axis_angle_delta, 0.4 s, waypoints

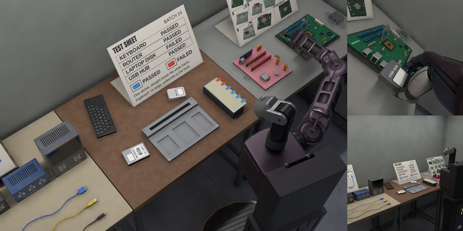R 568 -522 886, 9 -8 -99, 29 -95 10, 41, tips 13 13 105, 18 67 105, 3 66 105, -11 66 102, -23 62 91. Base. Camera -524 589 2430, 53 -21 -82, -40 -92 -2

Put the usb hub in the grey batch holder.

position: 0.4 0.5 1.1; rotation: 0.82 0.03 -0.57 3.5; gripper: 2.6; thumb: -0.1 1.8 -0.3; index: 0.0 -1.0 -0.1; middle: 0.0 -0.6 -0.1; ring: 0.0 -0.2 -0.1; little: 0.0 0.0 0.0
base: 0.0 0.0 0.0
